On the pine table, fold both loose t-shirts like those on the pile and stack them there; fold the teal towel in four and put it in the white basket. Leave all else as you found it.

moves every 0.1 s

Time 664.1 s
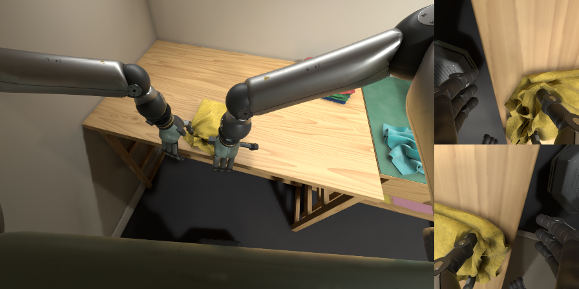C557 R503643336487597522494521402086t500447645i523551647m500551647r477551647e575534315 L469643347522597512545479587087t500554644i523450647m500449647r477449647e392539312 E504556

R500501497501500500500 L500501497501500500500t500499501
R499501495502500500500 L499501494502500499500
R499502493502500499500 L498501492502500499500
R499502492503500499500 L499501491502500499500
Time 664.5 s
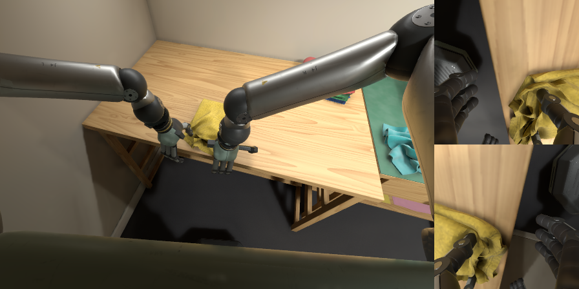C557 R502644334488596524494524403087t500447645i523551647m500551647r477551647e574534316 L468643345523596514545476586087t500554645i523450647m500449647r477449647e390540311 E504556

R498502492503500500500 L499502491503500499500t500498500i500499500
R498503492503500500500 L499502490503500499500
R498503491503500500500t500501500 L499502490503500498500t500498500
R498502491504500500500 L498502490503500498500t500498500
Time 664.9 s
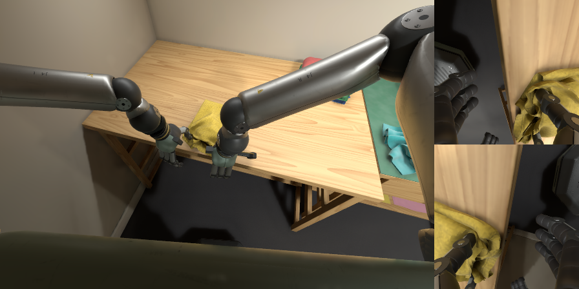C557 R501645332488595529494528404087t500446645i523551647m500551647r477551647e572535316 L468644342526595518544472585086t500553645i523449647m500449647r477449647e386541308 E504556

R498502491504500500500t500503500 L498502490503500499500t500499500
R499503490503500500500 L498502490503500499500
R499503491503500500500 L499502490503501498500
R499502492503500500500 L499502491503501498500
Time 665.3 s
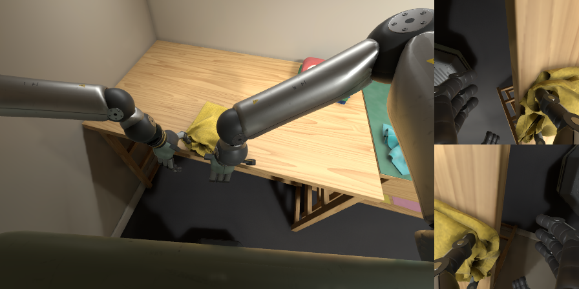C557 R500646328488593535494534406088t500445645i523551647m500551647r477551647e569536317 L467645338528593523544466583086t500552645i523449647m500449647r477449647e382543305 E504556

R498502493502500500500t500504500 L499502492503500499500
R498502494502500500500 L499501493502500499500
R499502494502500500500t500505500 L500501494502500499500
R500501495 L500501496
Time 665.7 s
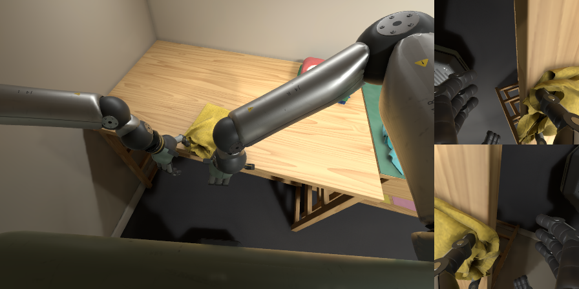C557 R500646326488592538493538408087t500446645i523551647m500551647r477551647e566537317 L466646335530592526543463582086t500552645i523449647m500449647r477449647e380545303 E504556

Rt500505500
Rt500505500 L501499499t500501500
Rt500505500 L501499499
Rt500505500
L500496498
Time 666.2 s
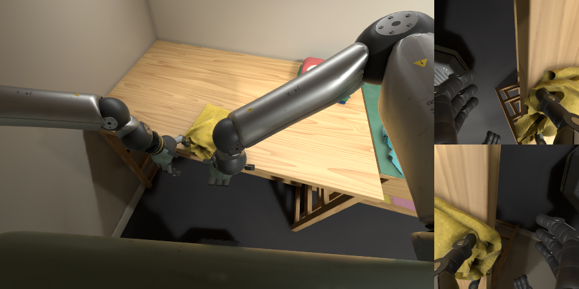C557 R500646326488592538494538408086t500447644i523551647m500551647r477551647e565537317 L466646335530592526543463582086t500553645i523449647m500449647r477449647e379546302 E504556

Rt500505501 L500491497
L500487496499499501500
L500486496498499501500
L500486497498500502500
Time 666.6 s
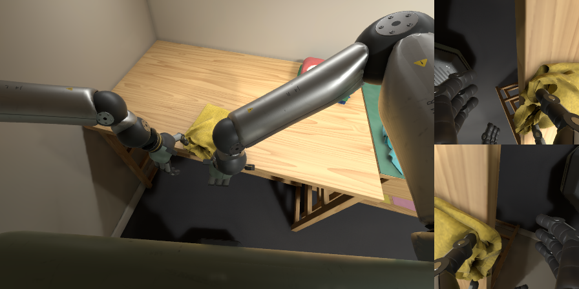C557 R500646326488592538494538408086t500447645i523551647m500551647r477551647e565537317 L466642334529592525543464583086t500553645i523449647m500449647r477449647e379543302 E504556

L500487499498500502500
L503488504497500502500
Rt500505501 L505488511496500502500
L506492515496500502500
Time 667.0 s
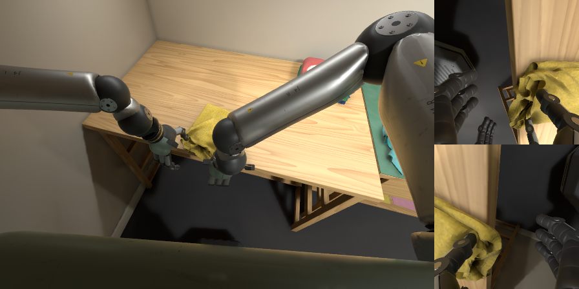C557 R500646326488592538494538408086t500447645i523551647m500551647r477551647e565537318 L467636337526594520544470585086t500553645i523449647m500449647r477449647e382539304 E504556

L507496517496500502500
L507501515496500502500e517496514
L506506512497500502500e516499513
L504510507e511503509
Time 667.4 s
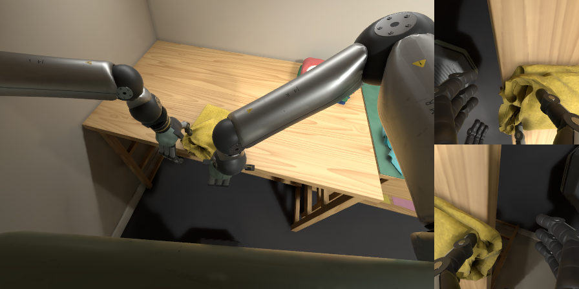C557 R499647326488592538494538408086t500447645i523551647m500551647r477551647e565538317 L469639343523596515545476586086t500553645i523449647m500449647r477449647e388538309 E504556

L502512502
L501512500500500500500
Rt500505500 L500513500
L500509500
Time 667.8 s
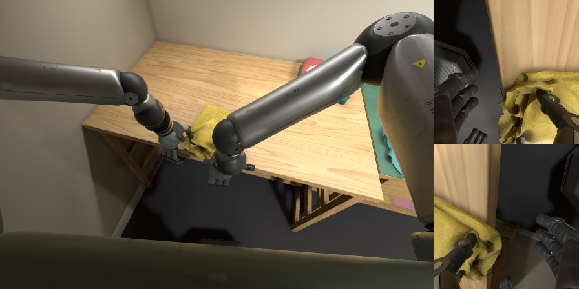C557 R500647326488592538494538408086t500447645i523551647m500551647r477551647e565538317 L469644344523596515545476586087t500553645i523449647m500449647r477449647e390541311 E504556

L501504499t500499500
hold
hold
L500501499
L499502498
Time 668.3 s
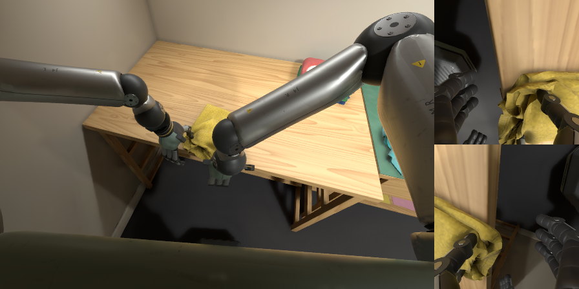C557 R499647326488592538494538408085t500448645i523551647m500551647r477551647e565538318 L469645344524596516545475586087t500553645i523449647m500449647r477449647e390542311 E504556

L499502498499500501500
Lt500498500
hold
Rt500504500
Lt500497501
hold
Lt500496501
hold
L499501499
hold
Rt500504501
L499502497
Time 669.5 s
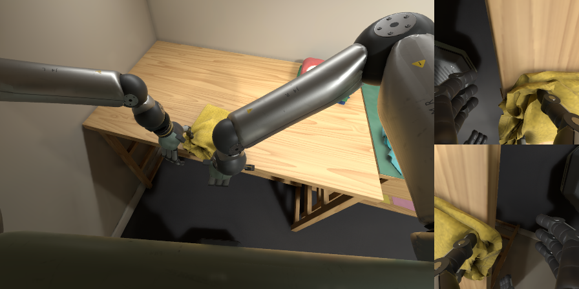C557 R499647326488592538494538408086t500447645i523551647m500551647r477551647e565538318 L469645344524596516545475586087t500553645i523449647m500449647r477449647e390542311 E504556

L498502495500500500500t500496500
L498502494t500495500
L498503493501500500500
L498503492501500500500
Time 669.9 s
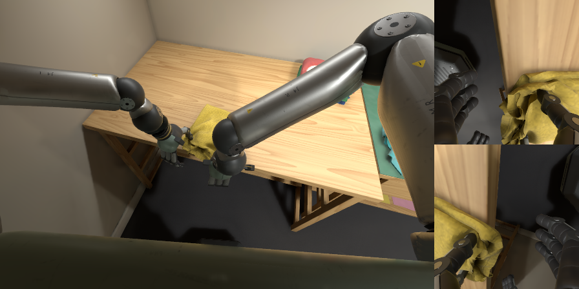C557 R499647326488592538494538408086t500447645i523551647m500551647r477551647e565538318 L469645342525595517545473585087t500553645i523449647m500449647r477449647e388542310 E504556

L497503492501500499500
L497503492501500499500
L497503491502500499500t500495501
Rt500504500 L497504491
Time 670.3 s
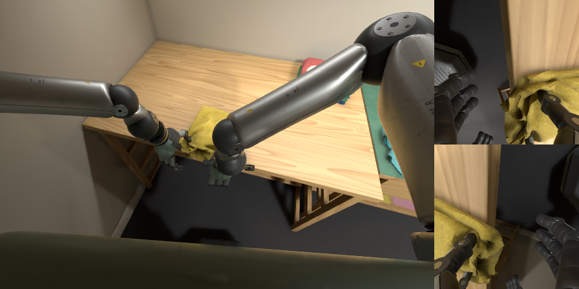C557 R499647326488592538494538408086t500447645i523551647m500551647r477551647e565538318 L467646339527594521544468584087t500554645i523449647m500449647r477449647e384544307 E504556

L497504491501500500500t500494501
L497504491502500499500
L497504491
L497503492501501500500t500492501
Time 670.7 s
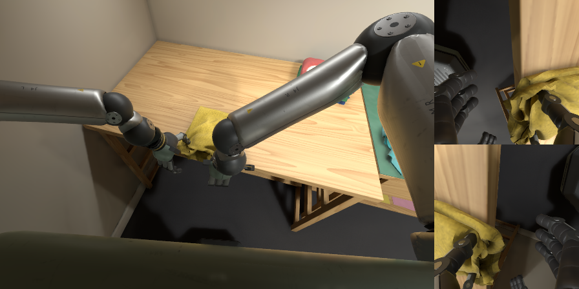C557 R499647326488592538494538408085t500448645i523551647m500551647r477551647e565538318 L466646337529593525543464583088t500555645i523449647m500449647r477449647e381545304 E504556

L498504492501501500500
L498504493500500500500
L498503493500500500500t500492501
Lt500491501
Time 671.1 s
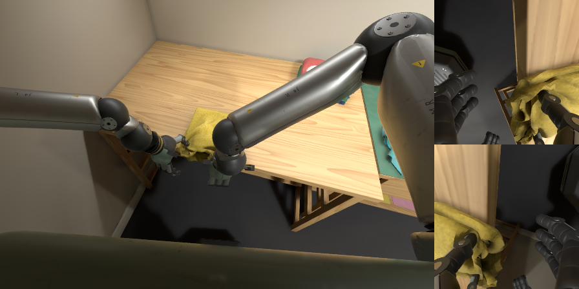C557 R499647326488592538494538408085t500448645i523551647m500551647r477551647e565538318 L466647336530592527543462582087t500554645i523449647m500449647r477449647e379546302 E504556

Lt500491500
Lt500491500
Lt500491500
Rt500503500
hold
R501502499500500500500t500504500i500498500m500499500r500499500 Lt500495500i500501500m500502500r500501500
R501502500501500499500t500503500i500499500r500500499 L500504498500500500500t500497500i500500499m500501500r500500499
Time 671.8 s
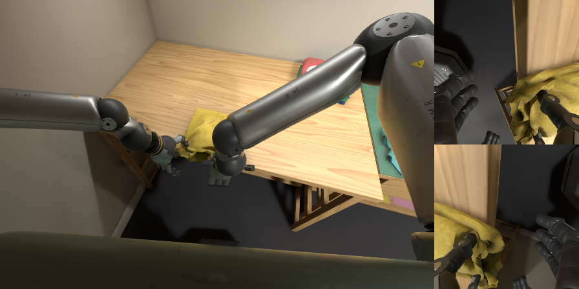C557 R499647326488591539494538408085t500448645i523551647m500551647r477551647e565538318 L466647335530591527543461582085t500552645i523449647m500449647r477449647e378546302 E504556

R501501501503499499500t500507500i500497500m500497500r500497500 L500504498502500499500t500492500i500503500m500503500r500503500
R501501502505499500500t500500501r500498500 L501504499503500499500t500499500i500502500r500502500
R501502502505500500500t500499500i500495500m500495500r500495500 L502504501503500499500i500505500m500505500r500505500
R501502502505500500500i500495500m500495500r500495500 L502503501504500498500i500505500m500505500r500505500
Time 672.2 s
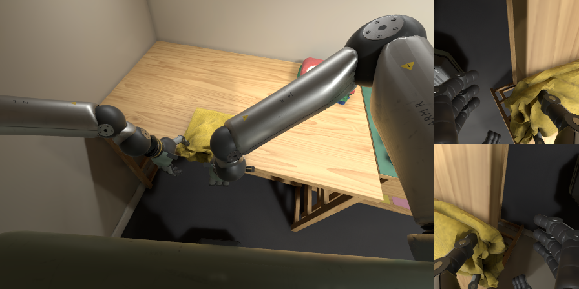C556 R500647327489589545495545411081t500449645i523548647m500548647r477548647e562539318 L466647336532589532542456580083t500553644i523452647m500452647r477452647e377548300 E504556

R501501503505500499500t500499500i500495500m500495500r500495500 L502503501504500498500i500505500m500505500r500505500
R501501503505500499500i500495500m500495500r500495500 L502502502504500498500i500505500m500505500r500505500
R501500503506500500500i500495500m500495500r500495500 L502502502504501498500i500505500m500505500r500505500
R501499503506500500500i500495500m500495500r500495500 L502501501504501498500i500505500m500505500r500505500
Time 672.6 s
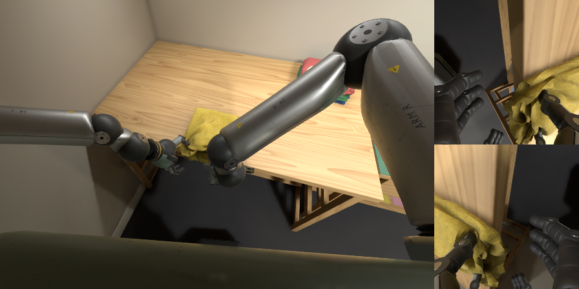C557 R500648329490584553495553415076t500447645i523541647m500541647r477542647e559540318 L467648337536585539540448576077t500553644i523459647m500459647r477459647e374551297 E504556

R501499502504500500500i500495500m500495500r500495500 L502500501504500498500i500505500m500505500r500505500
R501499502502500500500i500495500m500495500r500495500 L502500501i500505500m500505500r500505500
R501498502i500495500m500495500r500495500 L502499502i500505500m500505500r500505500
R501498502i500495500m500495500r500495500 L503498502i500505500m500505500r500505500
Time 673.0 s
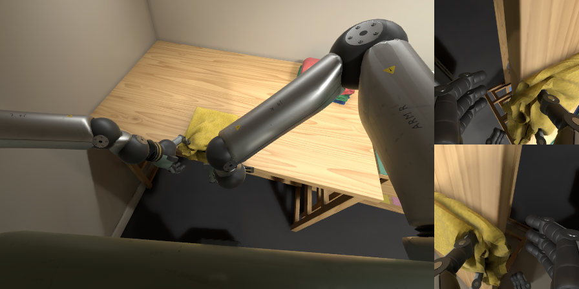C557 R500647330490583555495555417071t500447645i523536647m500536647r477536647e557540318 L467648338537583541539446574070t500552644i523464647m500464647r477464647e373553296 E504556

R501498502i500495500m500495500r500495500 L502497502i500505500m500505500r500505500
R501497502i500495500m500495500r500495500 L502497502i500505500m500505500r500505500
R501497501i500495500m500495500r500495500 L502497502i500505500m500505500r500505500
R501498501i500495500m500495500r500495500 L502498501i500505500m500505500r500505500
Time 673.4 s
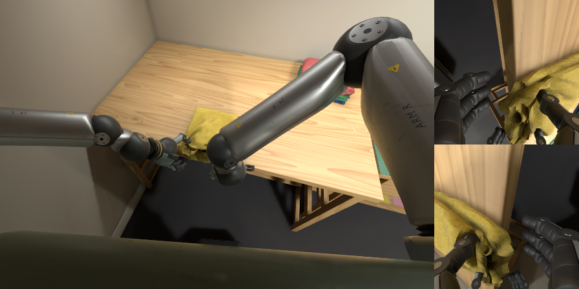C557 R500647331490583555495555417065t500447645i523530647m500530647r477531647e558539318 L468647339537583541539446574065t500552645i523469647m500470647r477469647e374552296 E504556

R501498501i500495500m500495500r500495500 L502498501t500494501i500501500m500501500r500501500
R500497502499500500500i500495500m500495500r500495500 L502497502t500488500i500503499m500503499r500503499
R500497502497500500500t500506500i500499500m500499500r500499500 L502497502499500501500t500495500i500503500m500503500r500503500
R501496502493501501500t500512500i500497499m500497499r500497499 L502496501495500503500t500494500i500505500m500505500r500505500
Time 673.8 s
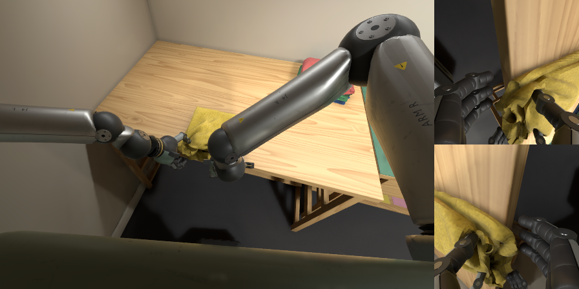C557 R500646332490585552495552415059t500450645i523526647m500526647r477526647e560538318 L469646340536584540540447575054t500545645i523473646m500473646r477473646e375551297 E504556

R502495502489501501500t500505500i500497500m500497500r500497500 L502495501491500505500t500494500
R502495502487500501500t500505500i500495500m500495500r500495500 L502494503489500506500t500490500i500505500m500505500r500505500
R501495502487499501500t500506500 L503495503488500506500t500488500i500505500m500505500r500505500
R500496502488500501500t500509500i500495500m500495500r500495500 L502496502488499506500t500488500i500505500m500505500r500505500
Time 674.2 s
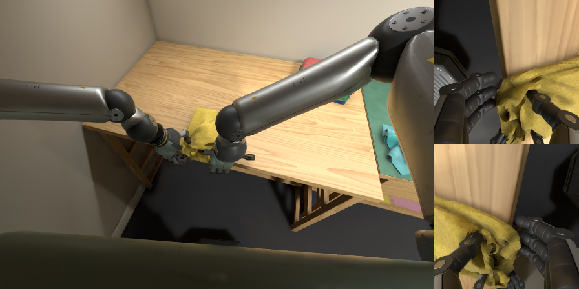C557 R500644333489593536495535407047t500457645i523522646m500522647r477522647e568536317 L469644341529592525543463582041t500537645i523478647m500479646r477478647e382546304 E504556

R500496503488500501500t500512500i500495500m500495500r500495500e509497498 L502496502489499506500t500488500i500505500m500505500r500505500
R500496503487500501500t500512500i500495500m500495500r500495500e509496498 L501497502489500506500t500488500i500505500m500505500r500505500e525487518
R501496503488500501500t500512500i500495500m500495500r500495500 L502497502489500506500t500501500i500505500m500505500r500505500
R501497503490500501500t500512500i500495500m500495500r500495500 L502499501491500506500i500505500m500505500r500505500
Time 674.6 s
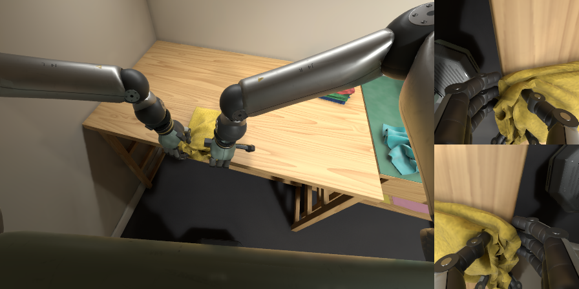C557 R500642334487597519494518402030t500468645i523516647m500516647r477517647e572534316 L470642342521597511545480587030t500532645i523484647m500484647r477484647e391540311 E504556

R501499502492500500500t500513500i500495500m500495500r500495500 L501500501493500504500i500505500m500505500r500505500
Rt500513500i500501500m500495500r500495500 L501501501496500502500i500505500m500505500r500505500
R500501499498500500500t500513500i500501500 Lt500492499i500502499m500502499r500502499
Rt500504498i500497499m500498499 Lt500484497i500504498m500504498r500505498
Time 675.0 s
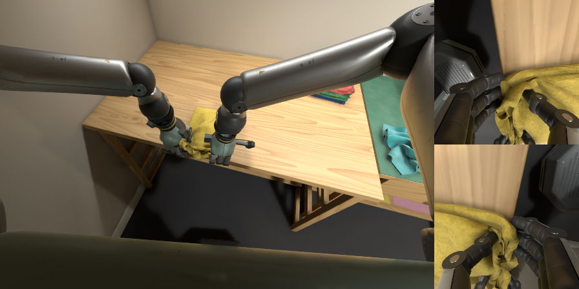C557 R500642335487598514494513401017t500478646i523515647m500512647r477512647e573534316 L470642343519598507546485588027t500533645i523488647m500488646r477488647e394539314 E504556

R501502499t500510496i500491498m500494498r500494498 Lt500479495i500507497m500506497r500507497
Rt500515494i500487497m500490497r500491497 Lm500506498
Rt500517493i500488496m500489496r500490496 Lt500486496i500508497m500506498r500506498
Rt500513495 L500502499t500490498i500509498m500506499r500505499
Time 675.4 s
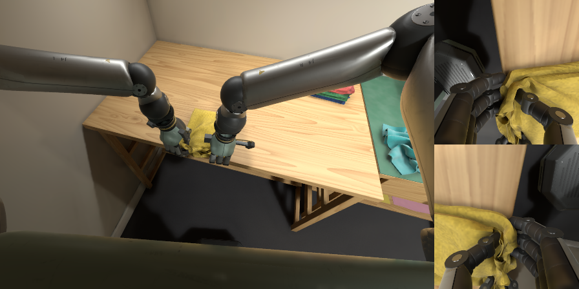C556 R500642335487598513494512401005t500486643i523512647m500508646r477505645e573534316 L470642343519598506546485588008t500518642i523490645m500493644r477493644e395539314 E504556

Rt500511495i500489496 Lt500491498m500506499r500505499
Rr500496499 Li500509497r500505499
Lt500491497i500510497m500507498r500505499
Lt500491497m500508498r500505499
Lt500490497
Rm500491497 Li500510496m500508497
Lr500504499
Lt500489496i500511496m500509496
Rt500511496
Lm500509497r500504498
hold
R501501502502500500500i500489496 L501502501
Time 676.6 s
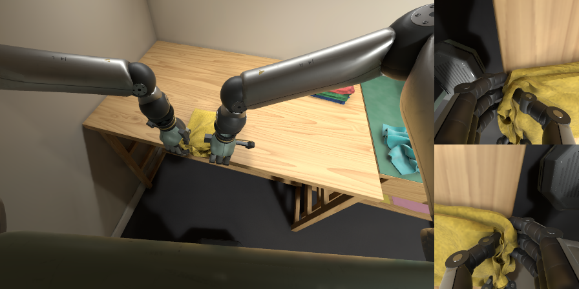C556 R500642335487598512494512401005t500486643i523511647m500509646r477504644e573534316 L470642343518598506546486588005t500516643i523492647m500494646r477499644e395539314 E504556

R502497503504500500500t500512495 L502498503502501499500
R502492504506500500500 L503492505503501498500r500504499
R502487504507500500500i500487495m500490496r500496498 L503487506504500497500i500512495
R502484504506501500500 L503485505504499496500t500490496m500510496
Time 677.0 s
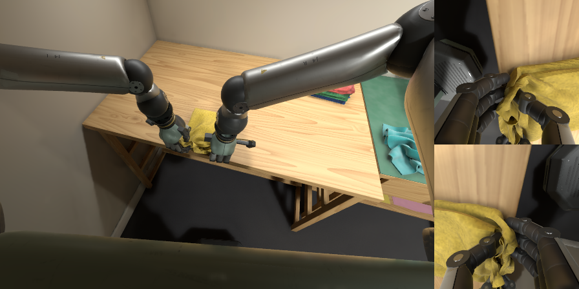C557 R500639336487597519493518402004t500487643i523505645m500509646r477504644e574532315 L470639344521597509545482587004t500515642i523497645m500494647r477500644e393538312 E504556

R502485501503501501500t500506498i500497500m500492498r500498500 L502486501502499497500t500494498i500504499m500508497r500501500
R502485501503501501500t500502500i500501502m500494499r500500501 L501484502502499498500t500498500i500501500m500506498r500499501
R502484501503501501500i500502501 L501483502502499499500
R501484502502502500500t500504499i500500501m500494498r500499500 L501484502501499499500
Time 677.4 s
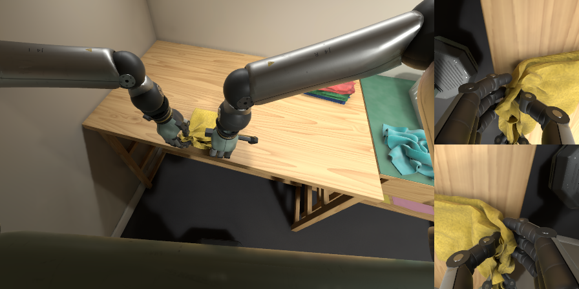C557 R501632337486596524492523403004t500486644i523504645m500508647r477504645e576528314 L470632345524596512543478588005t500516643i523498645m500494647r477499645e390535310 E504556

R501484503502502500500i500499499r500498499 L502484503501499499500t500496499r500501500
R501485503t500505498 L502484503502498499500m500506498
R502490501m500493497 L501490501
Ri500499500m500493498 L501497499500500500500
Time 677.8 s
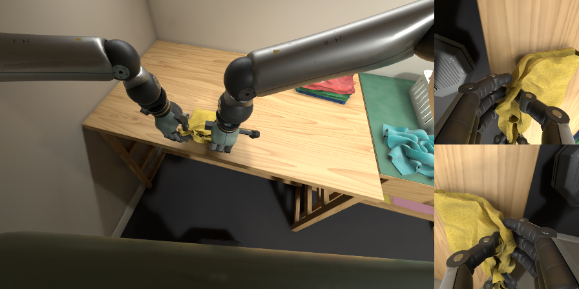C557 R501626338486596526490524404004t500486644i523503645m500508647r477504645e577525313 L471627347525596515541476588005t500516644i523498645m500494647r477499645e389533309 E504556

Rr500498500 Li500502500
hold
Lm500506498
Rt500506498
R500498499501501500500 L501497499
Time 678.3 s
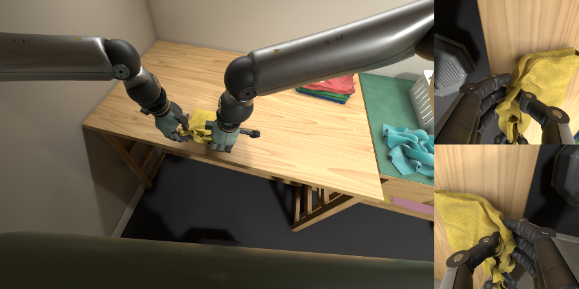C557 R501626338486596525490524404004t500486644i523503645m500507647r477503646e577525313 L471627347525596514541476588005t500517644i523499646m500494647r477499645e389533309 E504556

R500491500501502501500 L501490500501499499500r500501499
R501484501501502501500 L501482502i500502499
R502481503502502501500r500498499e503487495 L501479503501498499500t500495499
R503480504 L502480504501498499500r500501500
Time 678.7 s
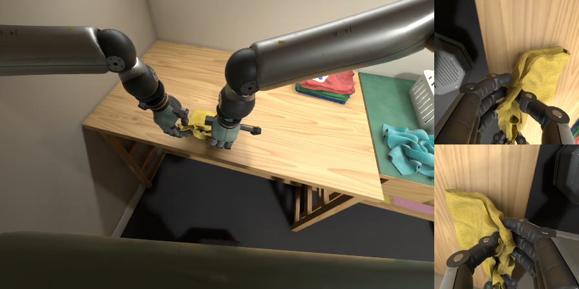C557 R501621339486595528487526404004t500486644i523503645m500507648r477503646e578521312 L471621348526595516539475588005t500517644i523499646m500495647r477500645e388531307 E504556

R503480505501501501500 L502481506501498499500
R502481506501501501500 L503480507501498499500m500507497e500489498
R503482507502502500500 L503480507501499499500t500494498
R504481508502502500500 L503480507501499499500i500503499r500502499
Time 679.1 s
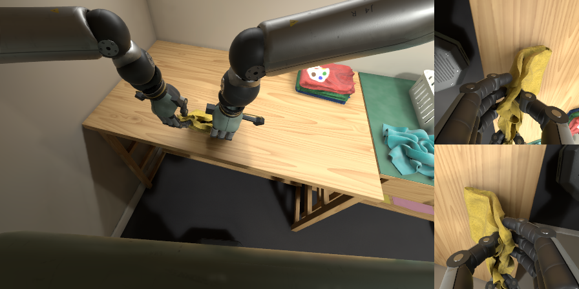C557 R502613342486594530485528405004t500486644i523503645m500507648r477503646e579516309 L472612351527595518537473589004t500516644i523499646m500494647r477500645e388527306 E504556

R503480508 L503480508501499499500
R503480508501501501500 L503481508501498499500
R503480508502502501500 L503480508501498499500
R503480508 L503480508501499499500
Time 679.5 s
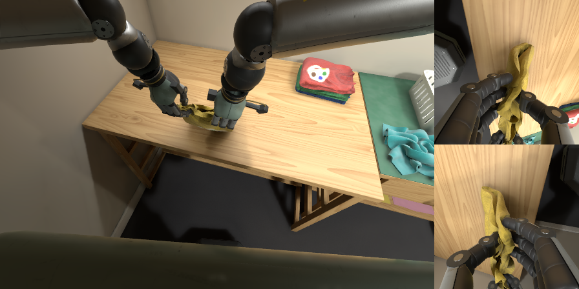C557 R503604346486594532482530406004t500486644i523503645m500507648r477503646e581512307 L473604355529594520534471589004t500516644i523499646m500494647r477500645e388524306 E504556

R503480507501501500500 L503480507501499499500
R503480506502502501500 L503480506501498499500
R503480506 L503479506501498499500
R503480505501501500500 L503480505501499499500
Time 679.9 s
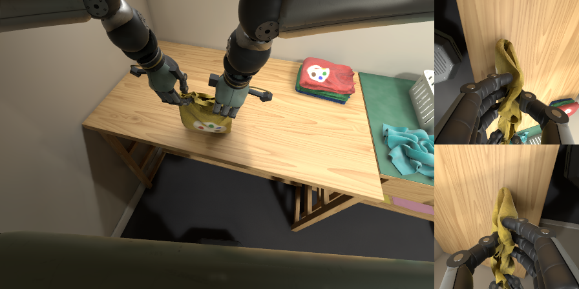C557 R504596350486593534480531407004t500486644i523503645m500507648r477503645e583509305 L474595358530593521532469590004t500516644i523499646m500495647r477500645e389521305 E504556

R502480504501501500500e499489494 L502481504501499499500
R502481504501502500500 L502481504e505489499
R502482504 L502481504501499500500
R502482503501501500500 L502481504501498500500
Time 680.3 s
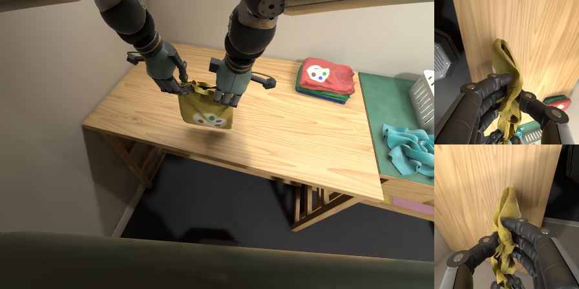C557 R505588352486593535478532408004t500486644i523503645m500507648r477503645e583504302 L475588361530593523530468590004t500516644i523499646m500495647r477500645e391516304 E504556

R502482503 L502482503
R502482503501501500500 L502482503500499499500
R502483503501501500500 L501483503501499499500
R501484502501501500500 L501484502501499500500
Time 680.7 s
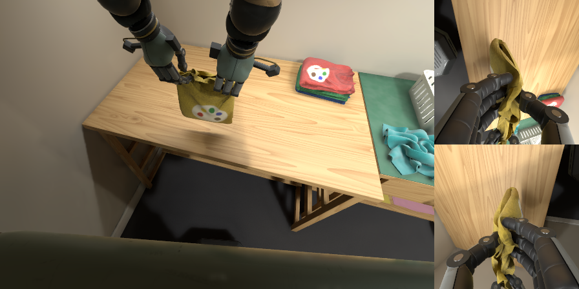C557 R506581354487592537477533408004t500486644i523503645m500507648r477503645e583501300 L475581363531592524528467590004t500516644i523499646m500495647r477500645e391514304 E504556

R501484502501501501500 L502484502
R502485502501501501500 L502484502500499500500
R502485503500501500500 L502485502501499499500
R501485502500501500500 L502486502501499499500
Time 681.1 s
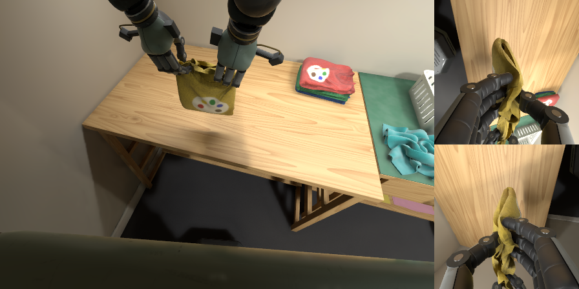C557 R506574356487592538476534409004t500486644i523503645m500507648r477503645e582499299 L476574364531592525527466590004t500516644i523499646m500495647r477500645e393511303 E504556

R501485502501501500500 L501486502
R502487502501501500500 L501486502500499500500
R502492501 L501491501
R501497499 L501496499
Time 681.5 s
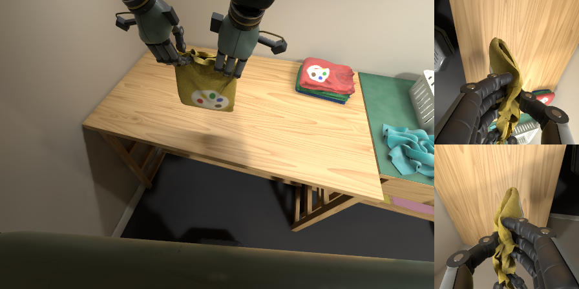C557 R507569357487591538474534410004t500486644i523503645m500507648r477503645e582497298 L476569366531592526525466591004t500516644i523499646m500495647r477500645e394509303 E504556

hold
hold
hold
hold
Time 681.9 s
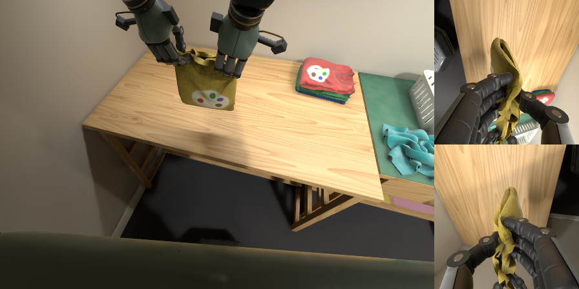C557 R506569357487591538474534410004t500486644i523503645m500507648r477503645e582497297 L476569365531592526525466591004t500516644i523499646m500495647r477500645e394509303 E504556

hold
hold
hold
hold
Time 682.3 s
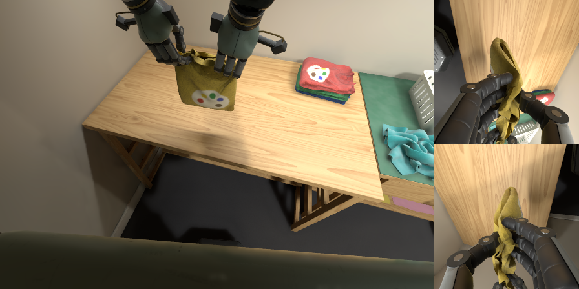C557 R506569357487591538474534410004t500486644i523503645m500507648r477503645e582497297 L476569366531592526525466591004t500516644i523499646m500495647r477500645e394509303 E504556

hold
hold
hold
hold
